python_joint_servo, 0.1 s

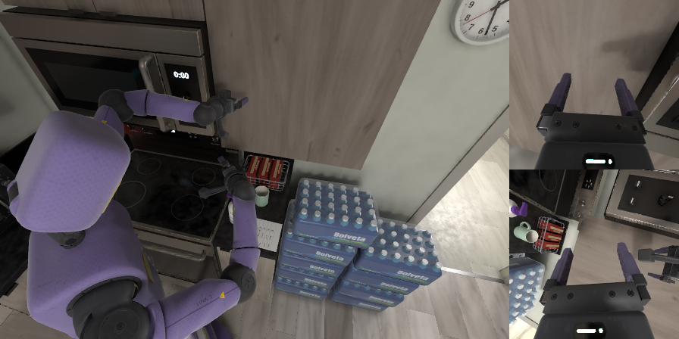R joints 61 3 -61 78 -100 43 -131, 387 197 1458, 14 91 -38, -19 40 90, 68. L joints -42 133 37 95 36 -60 102, 506 338 1617, 82 53 -21, -54 84 -4, 68. Torso joints 800. Camera 174 -324 2033, 37 59 -72, 85 -52 1
right.servo_j([1.069, 0.047, -1.071, 1.361, -1.738, 0.755, -2.288])
right.gripper.move(0.068)
left.servo_j([-0.727, 2.316, 0.643, 1.665, 0.621, -1.049, 1.787])
left.gripper.move(0.068)
torso.move(0.800)

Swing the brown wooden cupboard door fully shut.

finish()
